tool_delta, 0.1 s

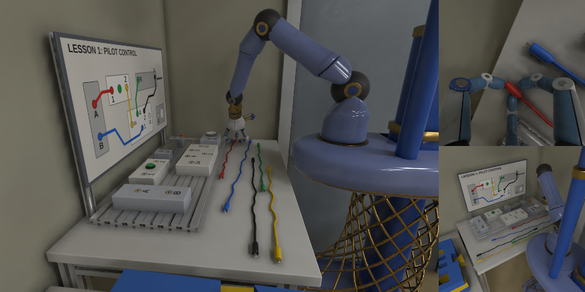R 83 370 1175, 8 91 41, -17 41 -90, 28, tips 0 -22 132, 19 11 132, -19 11 132. Base. Camera 378, 0 32 95, 100 1 0

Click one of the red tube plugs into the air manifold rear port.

R511500501512504506501t500500500i500500500m500500500 B500500500
